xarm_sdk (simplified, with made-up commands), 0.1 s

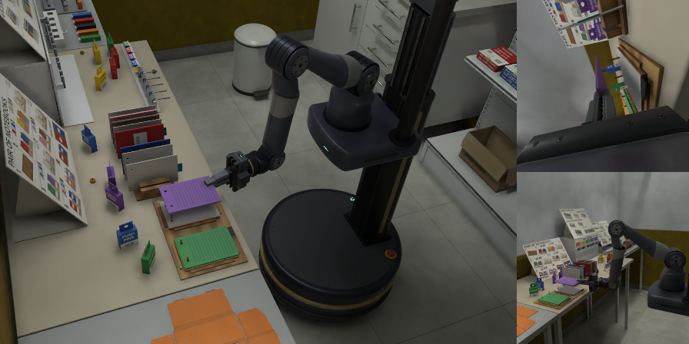R 600 172 75, 96 26 0, 0 0 -100, 4. Base. Camera 961 1247 1182, -31 -66 -68, -93 37 7
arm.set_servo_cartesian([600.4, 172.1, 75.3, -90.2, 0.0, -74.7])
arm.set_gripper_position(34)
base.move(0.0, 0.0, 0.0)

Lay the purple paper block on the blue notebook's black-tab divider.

arm.set_servo_cartesian([600.9, 172.1, 71.0, -90.2, 0.0, -74.9])
arm.set_gripper_position(4)
base.move(-0.2, -0.2, 0.0)
